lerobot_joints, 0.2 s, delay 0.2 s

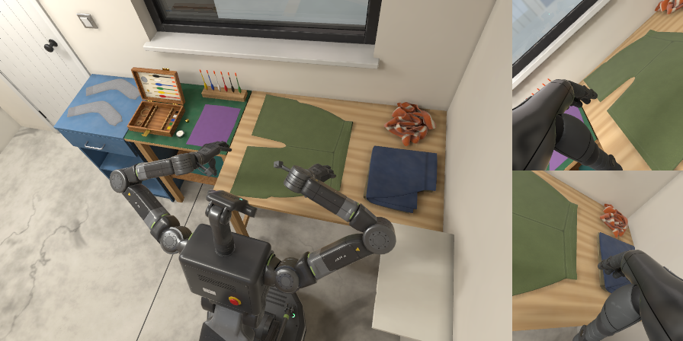R joints 145 52 -86 123 90 -108 87, 435 -222 226, 3 -3 -100, 93 -37 4, 96, tips 15 -12 123, 21 106 124, 4 106 125, -13 107 122, -28 104 102. L joints 132 62 -72 132 85 -84 62, 441 176 225, 23 -11 -97, -95 20 -25, 96, tips 15 12 123, 21 -106 124, 4 -106 125, -13 -107 122, -28 -104 102. Torso joints 126. Base. Camera -225 -410 1401, 47 30 -83, 34 -93 -15
{"right_j1.pos": 144.9, "right_j2.pos": 52.3, "right_j3.pos": -86.1, "right_j4.pos": 123.1, "right_j5.pos": 90.5, "right_j6.pos": -107.8, "right_j7.pos": 86.8, "right_grip.pos": 100, "right_thumb_x.pos": 14.9, "right_thumb_y.pos": -12.0, "right_thumb_z.pos": 123.1, "right_index_x.pos": 21.1, "right_index_y.pos": 105.6, "right_index_z.pos": 124.2, "right_middle_x.pos": 3.9, "right_middle_y.pos": 106.3, "right_middle_z.pos": 125.3, "right_ring_x.pos": -12.5, "right_ring_y.pos": 106.7, "right_ring_z.pos": 121.6, "right_little_x.pos": -28.2, "right_little_y.pos": 104.4, "right_little_z.pos": 102.2, "left_j1.pos": 132.2, "left_j2.pos": 62.1, "left_j3.pos": -72.4, "left_j4.pos": 131.9, "left_j5.pos": 84.7, "left_j6.pos": -83.9, "left_j7.pos": 62.0, "left_grip.pos": 100, "left_thumb_x.pos": 15.1, "left_thumb_y.pos": 12.0, "left_thumb_z.pos": 123.1, "left_index_x.pos": 21.1, "left_index_y.pos": -105.7, "left_index_z.pos": 124.2, "left_middle_x.pos": 4.0, "left_middle_y.pos": -106.2, "left_middle_z.pos": 125.3, "left_ring_x.pos": -12.5, "left_ring_y.pos": -106.9, "left_ring_z.pos": 121.5, "left_little_x.pos": -28.1, "left_little_y.pos": -104.4, "left_little_z.pos": 102.2, "t1.pos": 126.3, "forward.pos": 0.0, "left.pos": 0.0, "turn_left.pos": 0.0}

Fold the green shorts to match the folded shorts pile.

{"right_j1.pos": 148.8, "right_j2.pos": 50.4, "right_j3.pos": -93.7, "right_j4.pos": 118.2, "right_j5.pos": 87.1, "right_j6.pos": -111.7, "right_j7.pos": 93.9, "right_grip.pos": 100, "right_thumb_x.pos": 14.9, "right_thumb_y.pos": -12.0, "right_thumb_z.pos": 123.1, "right_index_x.pos": 21.1, "right_index_y.pos": 105.6, "right_index_z.pos": 124.3, "right_middle_x.pos": 3.9, "right_middle_y.pos": 106.3, "right_middle_z.pos": 125.3, "right_ring_x.pos": -12.6, "right_ring_y.pos": 106.7, "right_ring_z.pos": 121.6, "right_little_x.pos": -28.2, "right_little_y.pos": 104.3, "right_little_z.pos": 102.2, "left_j1.pos": 129.0, "left_j2.pos": 67.4, "left_j3.pos": -70.1, "left_j4.pos": 134.2, "left_j5.pos": 81.1, "left_j6.pos": -71.8, "left_j7.pos": 56.1, "left_grip.pos": 100, "left_thumb_x.pos": 15.1, "left_thumb_y.pos": 12.0, "left_thumb_z.pos": 123.1, "left_index_x.pos": 21.1, "left_index_y.pos": -105.7, "left_index_z.pos": 124.2, "left_middle_x.pos": 4.0, "left_middle_y.pos": -106.2, "left_middle_z.pos": 125.3, "left_ring_x.pos": -12.5, "left_ring_y.pos": -106.9, "left_ring_z.pos": 121.5, "left_little_x.pos": -28.1, "left_little_y.pos": -104.4, "left_little_z.pos": 102.2, "t1.pos": 126.1, "forward.pos": 0.0, "left.pos": 0.0, "turn_left.pos": 0.0}
